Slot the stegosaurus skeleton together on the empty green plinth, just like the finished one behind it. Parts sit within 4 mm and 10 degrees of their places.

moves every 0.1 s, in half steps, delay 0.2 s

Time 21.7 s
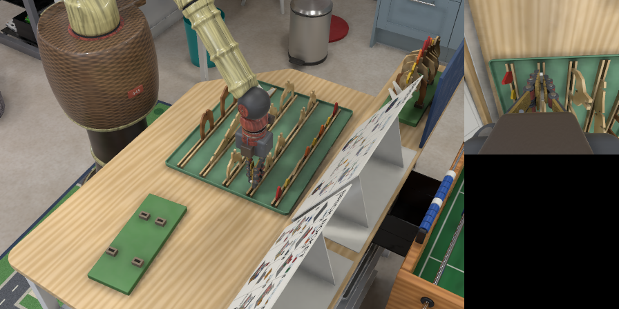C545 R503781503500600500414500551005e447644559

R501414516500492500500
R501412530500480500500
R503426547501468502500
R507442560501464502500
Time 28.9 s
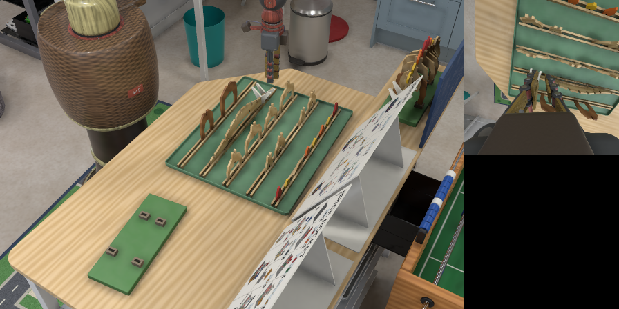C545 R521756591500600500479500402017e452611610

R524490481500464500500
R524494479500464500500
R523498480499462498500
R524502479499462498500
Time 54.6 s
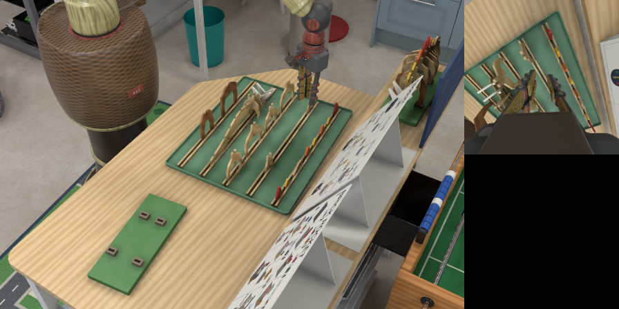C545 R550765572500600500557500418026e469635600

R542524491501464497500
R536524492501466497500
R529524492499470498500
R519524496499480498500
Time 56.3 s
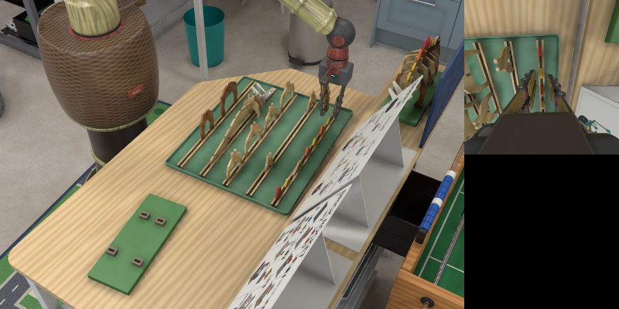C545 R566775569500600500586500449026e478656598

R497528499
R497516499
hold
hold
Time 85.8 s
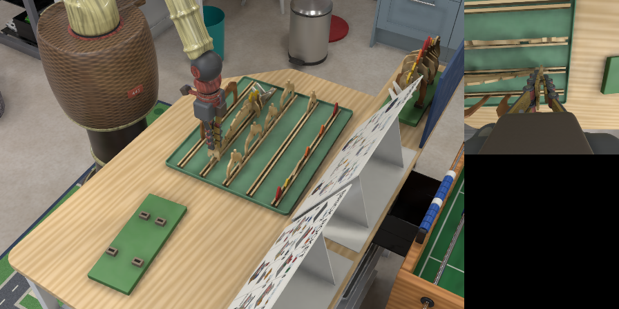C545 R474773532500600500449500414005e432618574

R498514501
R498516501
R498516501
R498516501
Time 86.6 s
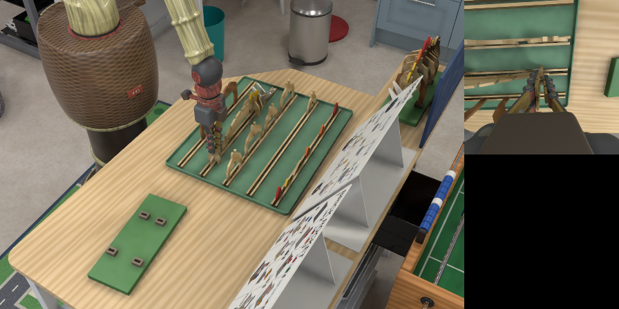C545 R474777532500600500449500414005e434621572

R498502501500500500510
hold
hold
hold
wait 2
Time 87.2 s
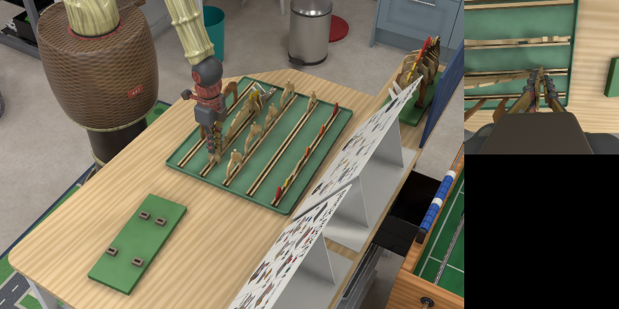C545 R474777532500600500449500414006e434621573

hold
hold
R497482499
R498462501
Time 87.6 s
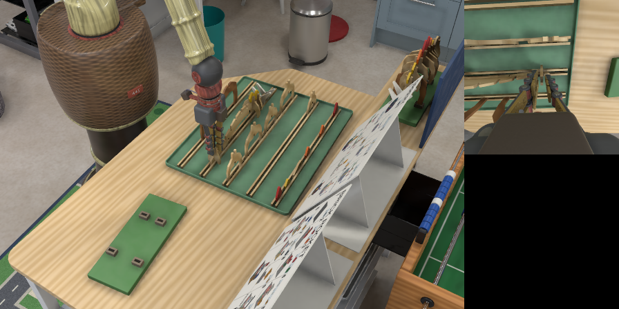C545 R474777532500600500449500414016e434621573

R506444498502508499500
R513440498502516499500
R524448496500526500500
R533464495500532500510
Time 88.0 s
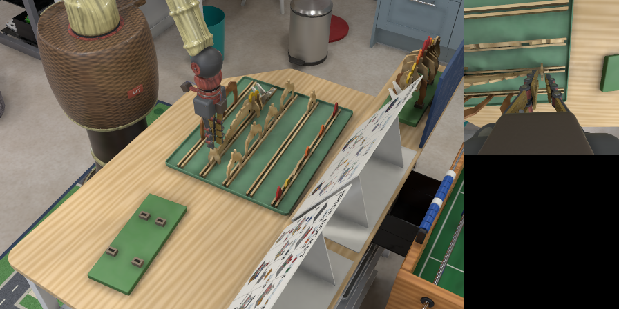C545 R475768531501600500445501416016e431616575

R542478493500536500500
R544486494500536500500
R548488492500536500500
R549492491500536500500
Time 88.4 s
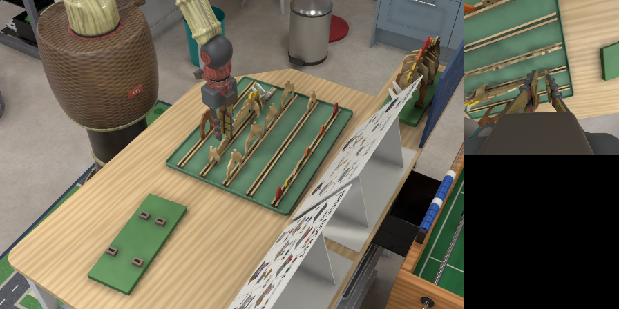C545 R482760530501600500427500432018e432613578

R552498491500536500500
R554500490499536498500
R555504492499538498500
R555506492500538500500
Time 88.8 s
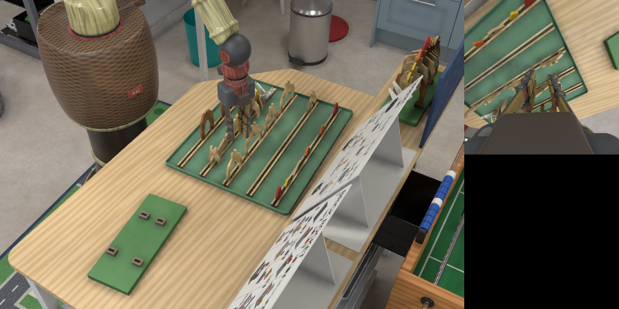C545 R494759528500600500411500454026e437616577

R556508491499536498500
R556510491499536498500
R556512491499536498500
R555514489499536498500
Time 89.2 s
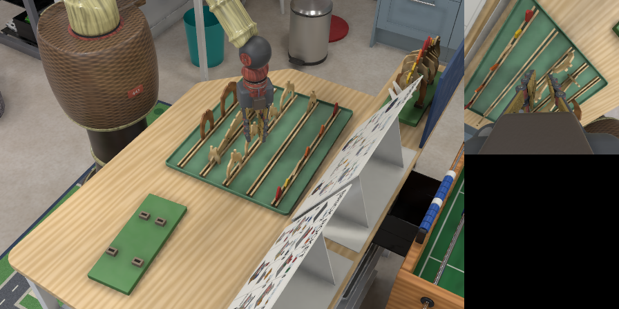C545 R506760526500600499402500480026e444622576

R554518490501536497500
R554518490501536497500
R551520489499536498500
R549522491499536498500
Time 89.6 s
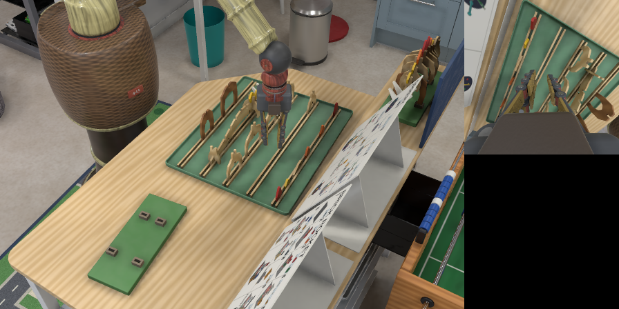C545 R519763524500600500400500507026e451630575

R548526492499536498500
R544526494499536498500
R537526494499534498500
R530526494499530498500
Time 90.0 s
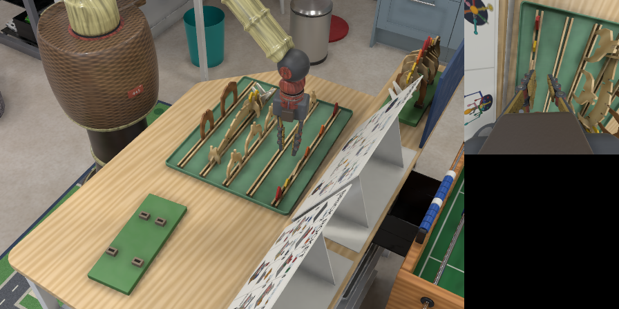C545 R530768522500600499406500534026e458640573

R521528495499520498500
R512528497499510498500
R506516498
hold
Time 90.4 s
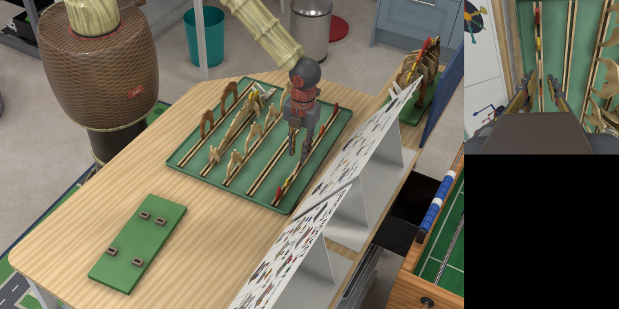C545 R537774521500600499414500551026e462649572

R497500502
hold
hold
hold
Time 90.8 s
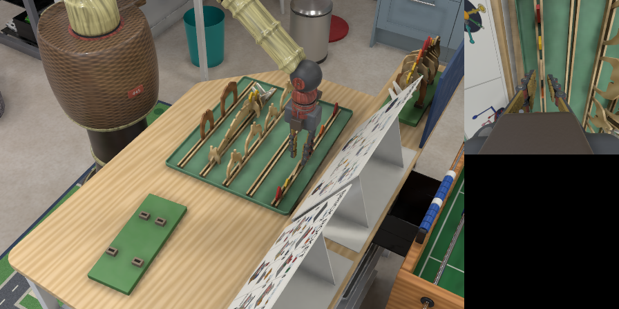C545 R537776521501600499414501552026e463651572

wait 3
R498514501
R501526502501500502500
R499534503
R500528500
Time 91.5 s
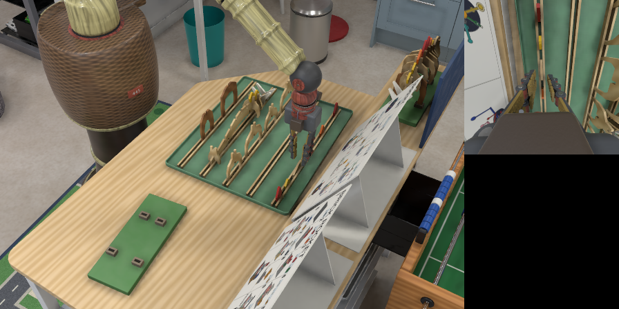C545 R537777521500600499414501551026e463652572

R496516501
R496504501
hold
R497500502502500499474
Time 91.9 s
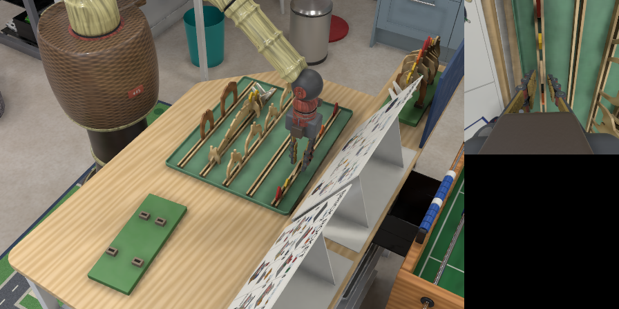C545 R538782521500600499414500551026e464657571

hold
R497500499
hold
hold
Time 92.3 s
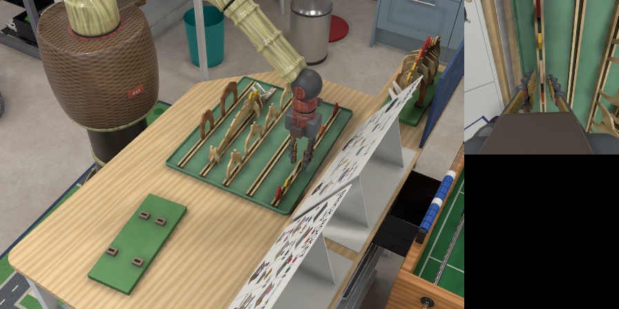C545 R538782521500600500414500551026e464657571

hold
hold
hold
hold
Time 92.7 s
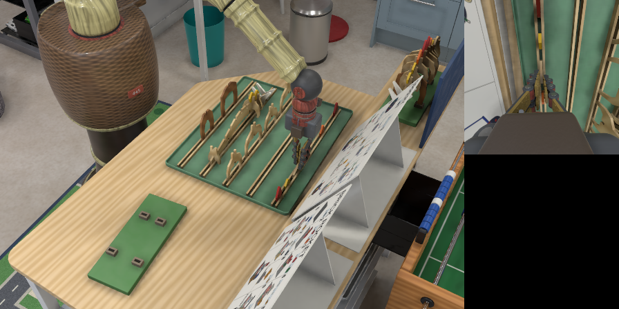C545 R538782521500600500414500551006e464657571

hold
hold
hold
R498484501
R494464502
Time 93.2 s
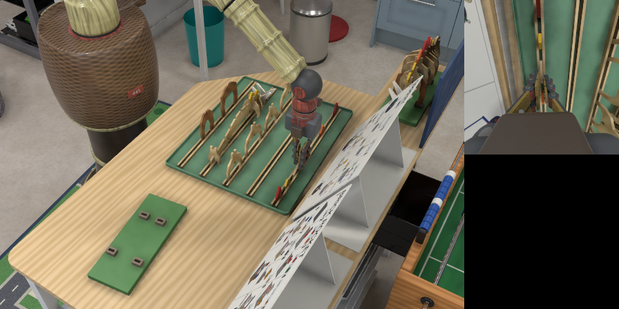C545 R538782521500600500414500551005e464657571

R481440504
R460430508
R437430511500500500500
R420440514
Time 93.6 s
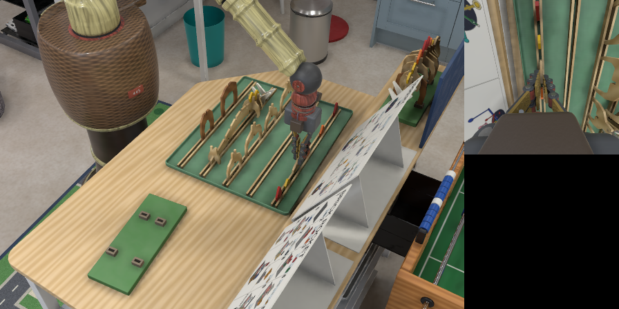C545 R536775521500600500414500551005e462650572

R409450516
R406456518
R404462519
R401466519
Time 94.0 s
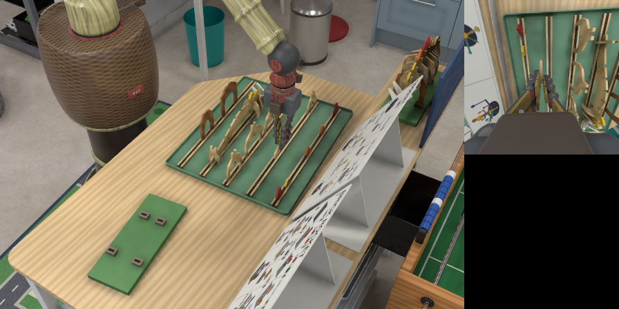C545 R521762524501600499414501551005e452631575

R400474520
R397482519
R397494519
R400508517
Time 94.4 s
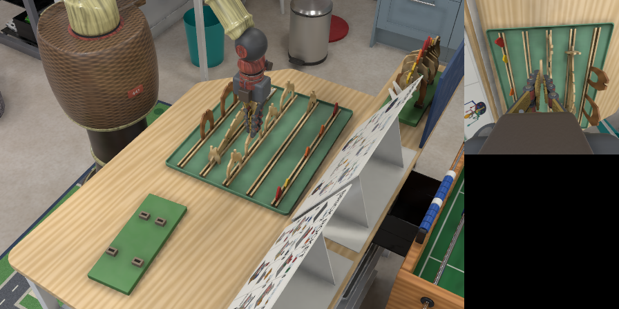C545 R500754528501600499414501551005e440616579

R415532517
R432548515
R460550508
R482540502
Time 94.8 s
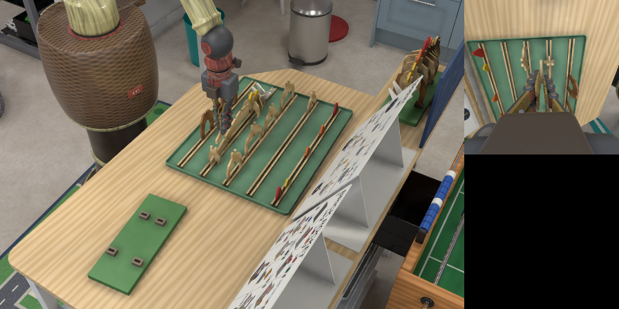C545 R480756532501600500414501551005e430609580

R496522501
hold
hold
hold
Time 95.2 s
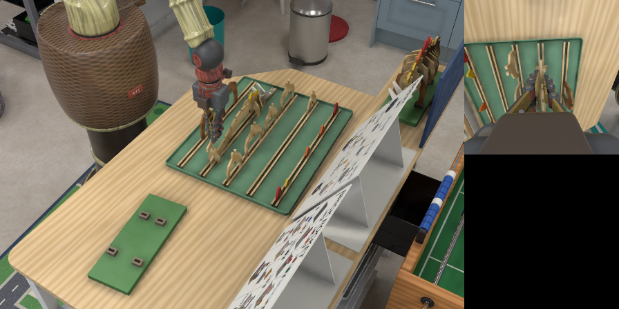C545 R475765533500600500414500551005e430613578

hold
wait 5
R498504501
R497508502
R496512501500498500500
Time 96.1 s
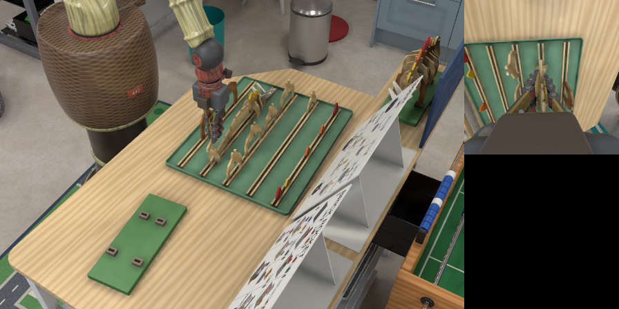C545 R475764533500600500414500551005e430612578

R497512499
R498512501
R498512501
R497512502
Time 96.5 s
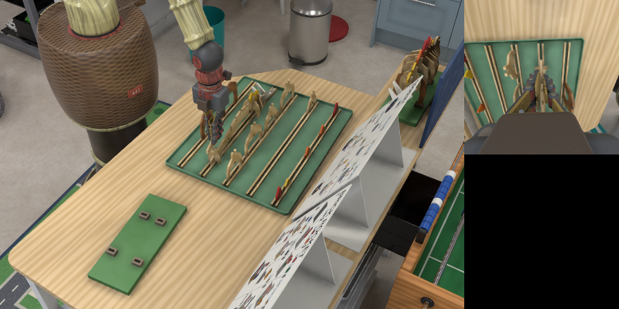C545 R475766533500600500414500551005e431614577

R498512501
R497514502
R498514501
R498514501
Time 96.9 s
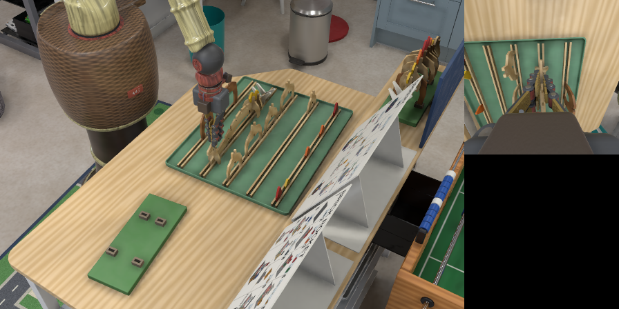C545 R475768533500600500414500551005e431615576

R498514501
R497514502
R497514502
R497512502
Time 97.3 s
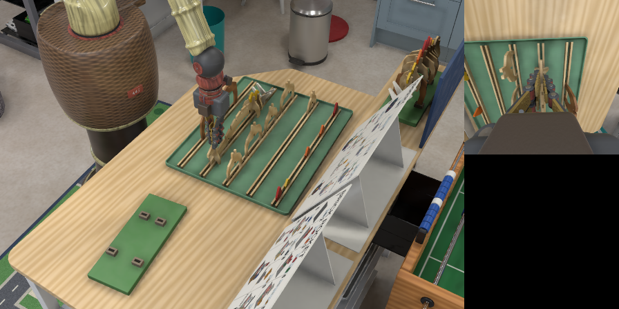C545 R475771533500600500414500551005e432617575

R498508501
hold
hold
R497506502
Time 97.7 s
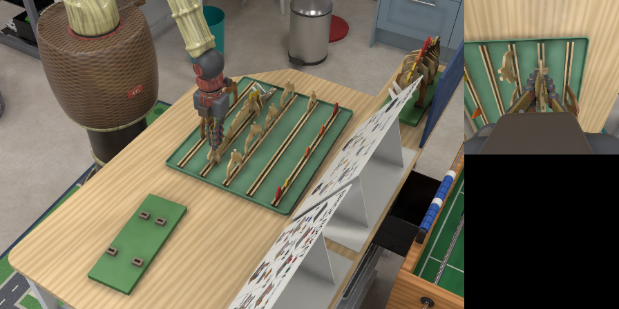C545 R475772533500600499414500551005e433617575

R497502502502500499510
hold
hold
hold
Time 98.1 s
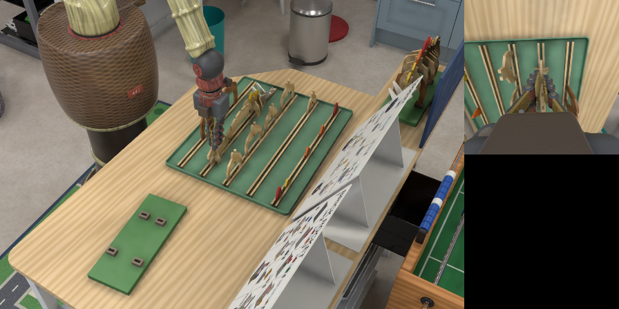C545 R475772533500600500414500551005e433617575

hold
hold
hold
hold
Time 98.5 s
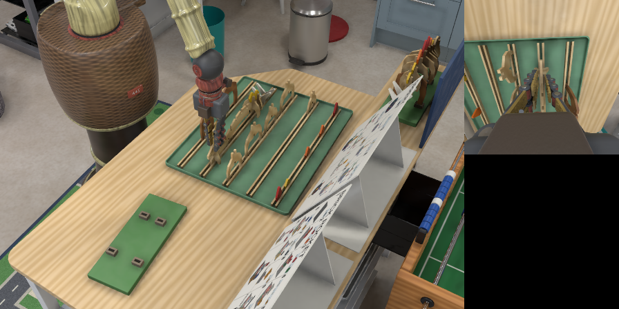C545 R475772533500600500414500551016e433617575

R498482501
R498464501500498500500
R500462507499486498500
R500474514500474500500
R501484516500466500500
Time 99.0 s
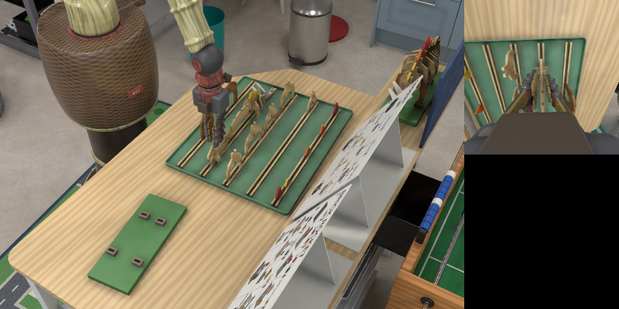C545 R475767533501600500413501549016e431615576

R503486515500462500510
R501490519500462500500
R501488519500462500500
R502488521500462500500
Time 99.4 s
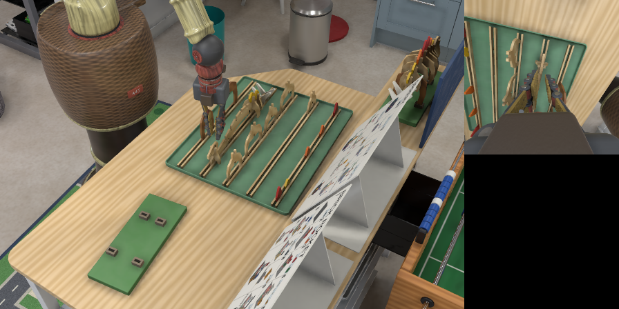C545 R476763536501600500403501525016e430611580

R503488522500462500500
R502490525503462501500
R501490523503462501500
R501490523500462500500
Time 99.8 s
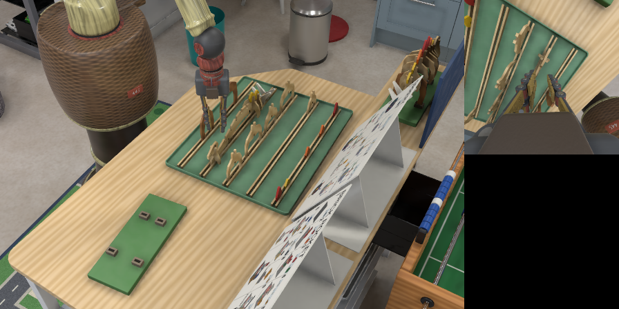C545 R476761541501600500400501497026e430609583

R502492525500462500500
R504492527500462500500
R504490527500464500500
R504490527502464499500
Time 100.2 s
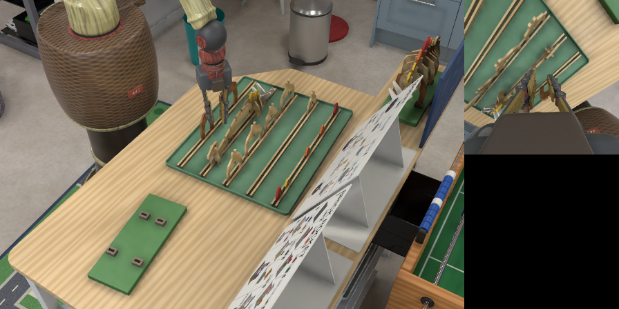C545 R477758546500600500405500469026e429607586

R504492527502462499500
R504494527500462500500
R504494527500462500500
R502494528500462500500
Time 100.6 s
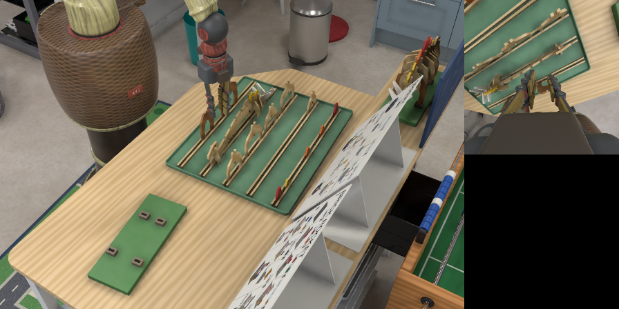C545 R478756552500600500417500444026e429604590

R502492528502462499500
R503492529502462499500
R503494529500462500500
R502496528500462500500
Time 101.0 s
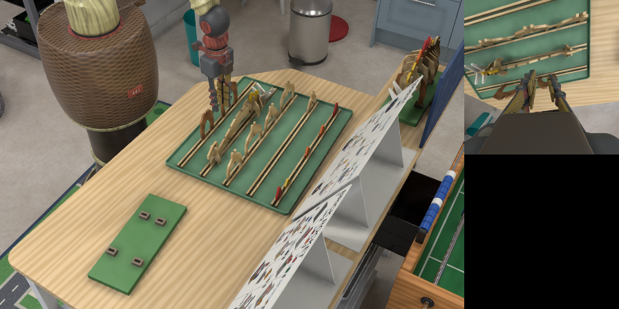C545 R480755558500600500437500423026e429603594

R504496527500462500500
R505496528502462499500
R503496529502462499500
R502496528500462500500
